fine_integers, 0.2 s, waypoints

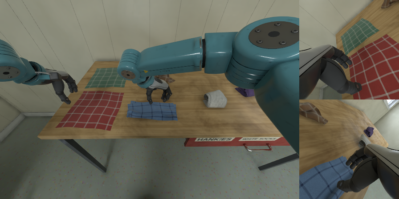R 555 -35 882, 0 1 -100, 38 -93 -1, 46, tips 15 16 125, 21 77 125, 4 77 125. L 533 321 932, 0 -1 -100, -98 -18 0, 54, tips 15 -12 124, 21 -81 125, 4 -81 126. Base. Head 0 45. Camera 210 0 1228, 71 0 -71, 0 -100 0
55550,-3528,88170,-30768,-6021,-34,4626,1525,1607,12454,2085,7721,12540,371,7745,12536,53299,32062,93180,24012,-20115,64,5379,1462,-1237,12442,2117,-8123,12532,416,-8109,12550,0,0,0,-4,7843

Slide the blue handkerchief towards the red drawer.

55453,-2128,87070,-31131,-3725,-41,4611,1538,1618,12454,2089,7643,12537,365,7816,12538,53315,32042,93148,24012,-20116,56,5373,1471,-1218,12441,2113,-8144,12533,422,-8061,12478,-3,-10,1,-7,7845
